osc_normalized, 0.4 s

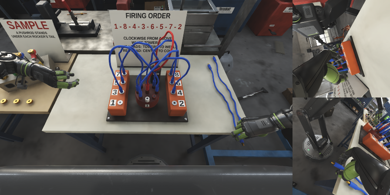R 237 -429 872, -6 0 -100, -3 100 0, 27, tips 15 25 124, 24 66 125, 6 68 125, -10 40 66, -21 39 59. L 473 339 1001, 55 -67 -50, 77 64 0, 40, tips 15 -19 125, 24 -74 125, 6 -74 126, -10 -40 66, -22 -40 59. Base. Head 0 57. Camera 92 0 1430, 54 0 -84, 0 -100 0

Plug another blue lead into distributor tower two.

[-0.001, 0.004, -0.024, -0.006, 0.000, 0.005, 0.46, 0.001, 0.008, 0.000, 0.000, 0.007, 0.000, 0.000, -0.002, 0.003, 0.000, 0.000, 0.000, 0.000, 0.000, 0.000, 0.000, 0.000, 0.000, 0.000, 0.000, 0.000, 0.16, 0.000, 0.000, 0.000, 0.000, 0.000, 0.000, 0.000, 0.000, 0.000, 0.000, 0.000, 0.000, 0.000, 0.000, 0.000, 0.000, 0.000, 0.000, 0.000, 0.000]
